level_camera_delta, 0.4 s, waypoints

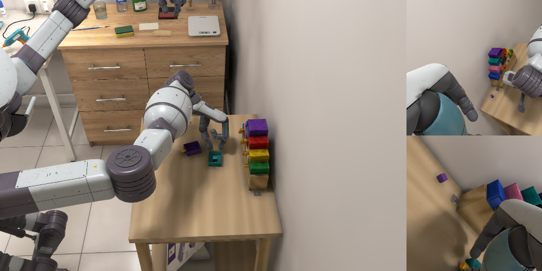R 38 995 998, 4 89 -45, 99 -10 -11, 8, tips 21 38 153, 23 78 155, 8 54 93. L -119 625 1298, 0 100 0, -84 0 55, 12, tips 21 -36 153, 23 -81 155, 9 -54 93. Base. Camera 1834, 0 69 72, 100 1 0

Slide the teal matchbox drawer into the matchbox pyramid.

R499519499500500500494t500503500i501495500m500500500 L500500500500500500499t500500500i500500500m499500499 B500500500
